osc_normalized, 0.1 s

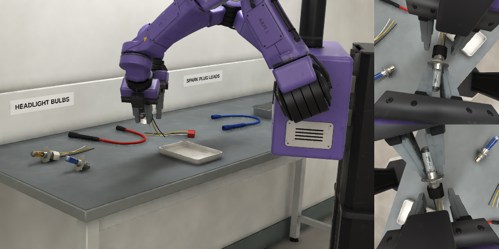R 472 -74 151, 0 24 -97, 100 -1 -1, 48. L 472 -10 157, 1 -53 -85, -100 -1 0, 19. Base. Camera 155 1593 557, 12 -96 -25, -99 -13 4

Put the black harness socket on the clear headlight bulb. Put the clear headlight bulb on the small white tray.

[0.002, -0.054, 0.047, 0.000, 0.000, 0.000, -0.03, -0.011, -0.023, -0.007, 0.000, 0.000, 0.000, 1.00, 0.000, 0.000, 0.000]
